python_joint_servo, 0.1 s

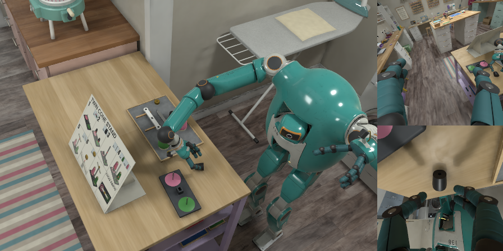R joints 68 39 -51 57 103 -106 151, 461 -177 861, -54 35 -77, -53 -85 -2, 52, tips 0 -35 145, 12 34 146, -12 34 146. L joints 32 87 45 137 -89 87 -64, 355 297 1314, 90 -24 -38, -35 -89 -28, 126, tips 0 75 145, 12 -74 147, -12 -74 147. Torso joints 478. Base. Camera 1137 537 2207, -43 -51 -75, -81 58 7
right.servo_j([1.192, 0.688, -0.898, 0.987, 1.791, -1.847, 2.641])
right.gripper.move(0.052)
right.move_thumb(0.000, -0.035, 0.145)
right.move_index(0.012, 0.034, 0.146)
right.move_middle(-0.012, 0.034, 0.146)
left.servo_j([0.566, 1.511, 0.782, 2.398, -1.553, 1.516, -1.117])
left.gripper.move(0.126)
left.move_thumb(0.000, 0.075, 0.145)
left.move_index(0.012, -0.074, 0.147)
left.move_middle(-0.012, -0.074, 0.147)
torso.move(0.478)
base.move(0.000, 0.000, 0.000)

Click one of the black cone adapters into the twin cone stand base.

right.servo_j([1.187, 0.688, -0.891, 0.977, 1.803, -1.843, 2.688])
right.gripper.move(0.053)
